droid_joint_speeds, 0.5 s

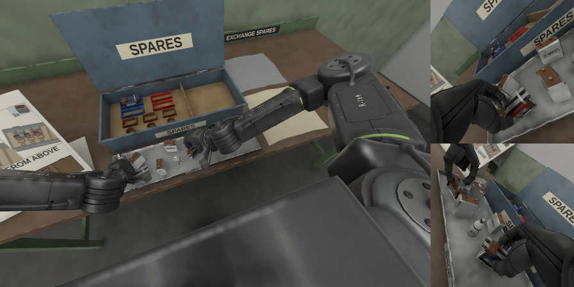R joints 84 43 -116 130 18 -54 82, 421 -51 37, 12 8 -99, 82 55 14, 21, tips 13 21 104, 21 54 105, 5 55 105, -8 34 50, -18 34 45. L joints 100 43 -137 141 25 -81 126, 388 169 39, 5 2 -100, -98 -19 -5, 21, tips 13 -22 104, 20 -55 105, 6 -55 106, -8 -33 50, -18 -33 45. Torso joints 688. Base. Head -20 58. Camera 118 -23 544, 50 -18 -85, -34 -94 0

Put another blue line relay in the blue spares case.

[0.24, 0.05, 0.06, 0.15, 0.30, -0.06, -0.07, 0.93, 0.000, 0.000, 0.000, 0.000, 0.000, 0.000, 0.000, 0.000, 0.000, 0.000, 0.001, -0.003, 0.000, 0.001, -0.003, 0.51, 0.26, 0.02, 0.05, 0.60, 0.45, -0.65, 0.92, 0.000, 0.000, 0.000, 0.000, 0.000, 0.000, 0.000, 0.000, 0.000, 0.000, -0.002, -0.003, -0.001, -0.002, -0.001, 0.001, 0.000, 0.000, 0.000, 0.00, 0.00]
